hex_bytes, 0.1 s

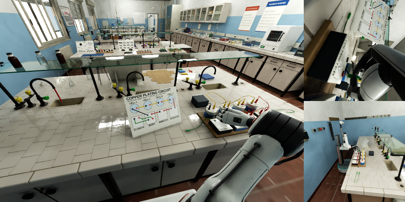R 538 599 638, 14 46 88, -98 -6 18, 0, tips 25 53 154, 26 80 157, 9 64 89, -15 61 79, -31 59 72. Base. Camera 1599, 0 58 81, 100 0 0

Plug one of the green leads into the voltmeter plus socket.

81280280B800800800FF5800800800800800800800800800800800800800800800800800800
